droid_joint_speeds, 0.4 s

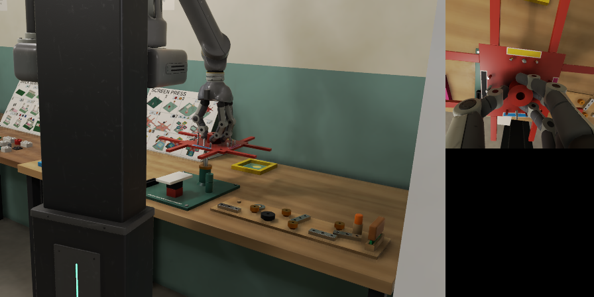R joints -26 49 -35 121 50 33 35, 500 -48 983, 0 -3 -100, -11 -99 3, 41, tips 0 -32 175, 30 1 176, 0 32 179, -30 8 178. Torso joints 975. Base. Camera -848 -532 1267, 92 31 -22, 33 -94 5

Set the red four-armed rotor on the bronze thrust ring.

[-0.12, 0.07, 0.03, 0.02, 0.14, -0.04, 0.24, 0.83, 0.000, 0.000, 0.000, 0.000, 0.000, 0.000, 0.000, 0.000, 0.000, 0.000, 0.000, 0.000, 0.000, 0.000, 0.000, 0.000]
